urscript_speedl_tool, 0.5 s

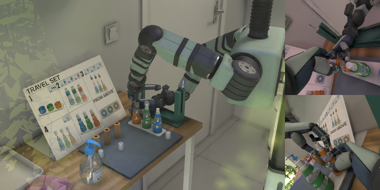R -27 884 1475, -32 3 -95, -95 0 32, 24, tips 10 21 104, 19 57 105, 2 58 105, -8 36 47. L -30 849 1471, -1 100 -2, 20 -1 -98, 16, tips 13 -26 104, 20 -55 105, 5 -53 105, -8 -36 47. Base. Camera 953, 0 48 88, 100 0 0

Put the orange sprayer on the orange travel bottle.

speedl(in_tool([0.000, 0.000, 0.000, 0.00, 0.00, 0.00]), a=5) # right
rq_move(225) # right
set_thumb([0.000, 0.000, 0.000]) # right
set_index([0.000, 0.000, 0.000]) # right
set_middle([0.000, 0.000, 0.000]) # right
set_ring([0.000, 0.000, 0.000]) # right
speedl(in_tool([0.001, -0.001, 0.001, 0.00, -0.01, 2.02]), a=5) # left
rq_move(253) # left
set_thumb([0.000, 0.000, 0.000]) # left
set_index([0.000, 0.000, 0.000]) # left
set_middle([0.000, 0.000, 0.000]) # left
set_ring([0.000, 0.000, 0.000]) # left
set_base([0.000, 0.000, 0.000])
